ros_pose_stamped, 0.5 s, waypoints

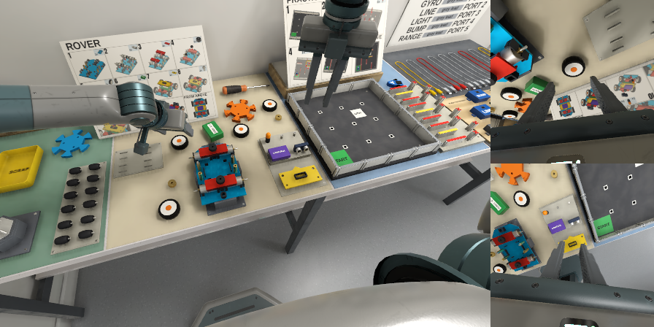R 509 -307 244, 0 0 -100, -50 -87 0, 32. L 679 44 69, 51 -17 -84, 35 94 2, 76. Base. Camera 127 -21 587, 57 -16 -80, -27 -96 0
right_pose: {position: {x: 0.5094, y: -0.3070, z: 0.2436}, orientation: {x: -0.967, y: 0.256, z: -0.001, w: 0.000}}
right_gripper: {position: 0.0317}
left_pose: {position: {x: 0.6786, y: 0.0442, z: 0.0686}, orientation: {x: 0.175, y: 0.944, z: -0.038, w: 0.276}}
left_gripper: {position: 0.0757}
base: {forward: 0.0000, left: 0.0000, turn_left: 0.000}

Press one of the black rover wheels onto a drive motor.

right_pose: {position: {x: 0.5092, y: -0.3073, z: 0.2436}, orientation: {x: -0.967, y: 0.256, z: -0.001, w: 0.000}}
left_pose: {position: {x: 0.6907, y: 0.0492, z: 0.0570}, orientation: {x: 0.148, y: 0.942, z: -0.047, w: 0.297}}
base: {forward: 0.0000, left: -0.0001, turn_left: 0.000}
